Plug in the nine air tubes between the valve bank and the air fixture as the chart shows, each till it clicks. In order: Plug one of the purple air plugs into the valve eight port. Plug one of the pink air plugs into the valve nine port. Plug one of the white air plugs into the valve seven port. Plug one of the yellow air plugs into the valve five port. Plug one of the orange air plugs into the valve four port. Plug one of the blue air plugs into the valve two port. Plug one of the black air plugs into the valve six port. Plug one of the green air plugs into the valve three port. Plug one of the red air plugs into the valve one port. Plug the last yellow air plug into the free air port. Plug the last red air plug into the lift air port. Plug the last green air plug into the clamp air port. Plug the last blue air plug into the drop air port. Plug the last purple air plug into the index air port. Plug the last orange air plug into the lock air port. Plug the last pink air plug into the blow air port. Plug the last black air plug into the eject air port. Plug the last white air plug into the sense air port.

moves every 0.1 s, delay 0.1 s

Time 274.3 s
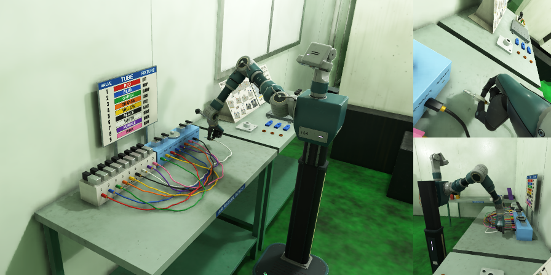C524 R518732749484598493552514584003t518534606i519558608m507545563r490542556l478542551e563615744

hold
Rt502516491i503484489r500501499
hold
hold
R500500499
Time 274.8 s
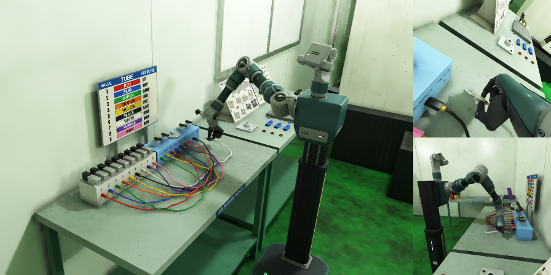C524 R518732749484598493552515584003t518534606i518558608m507545563r490543556l478542551e562616744

hold
R500500499
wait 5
R493499503501499501500
R485499507
R479500509501498502500
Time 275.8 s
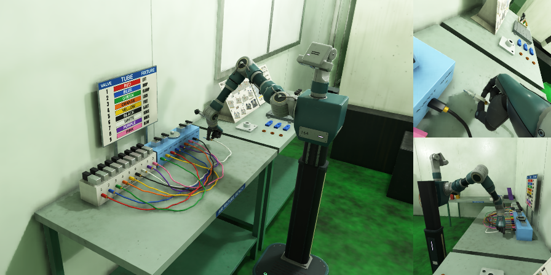C524 R516732750483598493551514585003t518534606i518558608m507545563r490543556l478542551e562616743

R478500509501498502500
R483500507
R489499505
R493499503
R495499502e497506500
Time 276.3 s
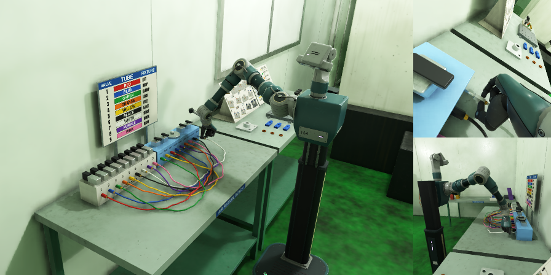C524 R507733755482598494549514586003t518534606i518558608m507545563r490543556l478542551e558619742

R497499501e498507501
hold
hold
hold
R497499501
R493499503
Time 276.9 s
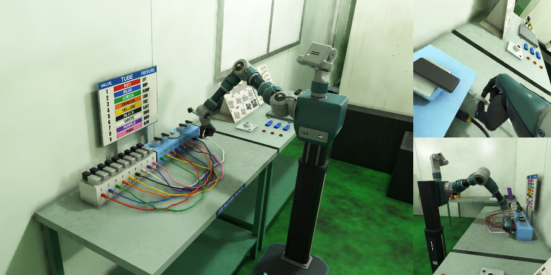C524 R506733756482598494549514586003t518534606i518558608m507545563r490543556l478542551e558620743

R490500505
R488500506
R488499505
R487499505
R488500505
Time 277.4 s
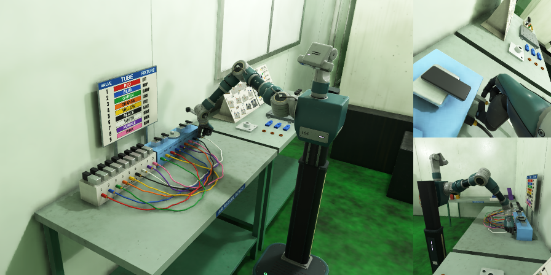C524 R502733758482598494549514586003t516534606i518558608m507545563r490543556l478542551e556621742

R491500504
R493500502
hold
R496500500
R499500499
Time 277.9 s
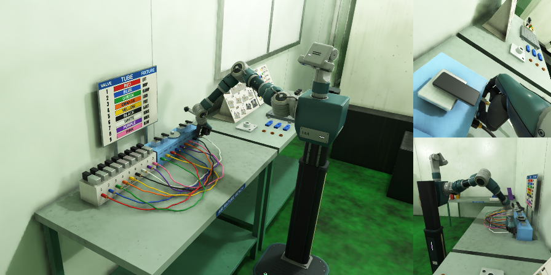C524 R500733759482598494550514586003t515534606i518558608m507545563r490543556l478542551e555623741

R501500498
R502500496
R502500496
hold
hold
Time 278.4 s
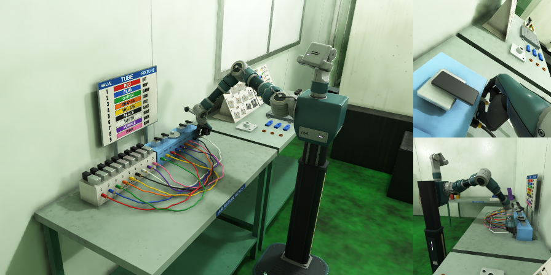C524 R500733759482598494549514586003t516534606i518558608m507545563r490543556l478542551e555621742

Rt502509495i502491495
R501500498t499500500i500499500
Rt500499500i500501500
R502499497t500498500i500502500
R506494495t500497500i500502500
R511487492t500497500i500503500e509494504
R518479489t500492500i499509499m500499504r500499504l500499502e517487506
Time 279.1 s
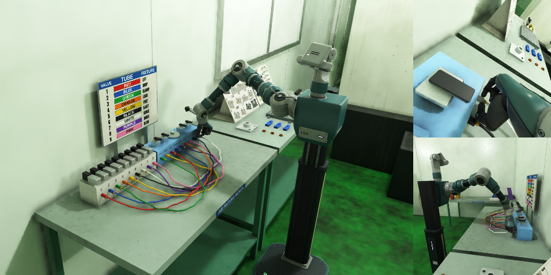C524 R502731758482598494549514586007t516531606i518560608m507545563r490543556l478542551e556620742

R523473486i498510499m500498507l501498505e521481505
R528469483i499507500m500498507r500498507l500499504e525476504
R530466481t501498500m500500506e527475502
R532464481m500500505r500501503l500500502e531474501
R532465481r500500502e531475499
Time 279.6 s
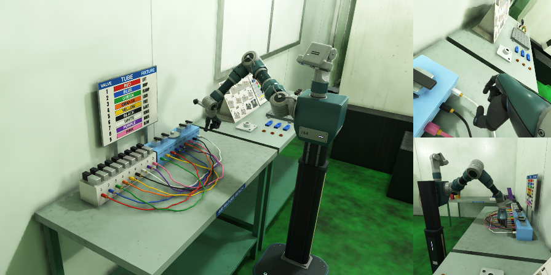C524 R515716750481598494549514586018t516524606i517570608m507543571r490541563l478540556e569609744

R529468482500500500500r500500502l500500502e528478497
R524472484l500500502e523479494
R516480488r500499501e506472483
R509487492r500499501e485460465
R505491494500499500500e469453448
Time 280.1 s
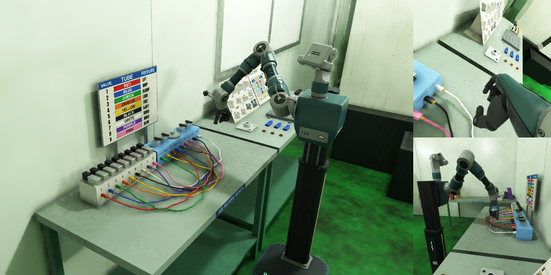C524 R527702743481598494549514586018t517524606i517570608m507543574r490540565l478540559e582595740

R503494495l501499501e473467457
Re487487480
hold
hold
hold
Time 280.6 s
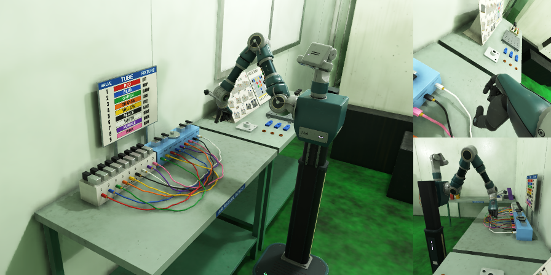C524 R529700742482598494549514586018t517524606i517570608m507543574r490540566l479539560e573581724

hold
hold
hold
hold
hold
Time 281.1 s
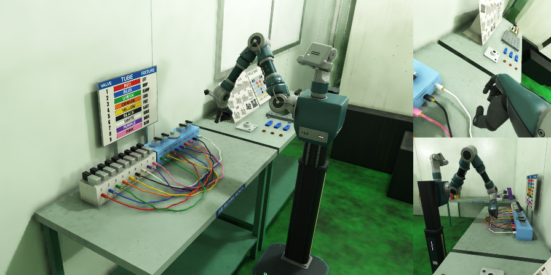C524 R529700742482598494549514586018t517524606i517570608m507543574r490540566l479539560e573581724

hold
hold
hold
hold
hold
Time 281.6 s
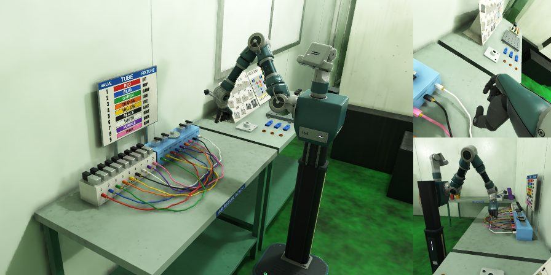C524 R529700742482598494549514586018t517524606i517570608m507543574r490540566l479539560e573581724

done
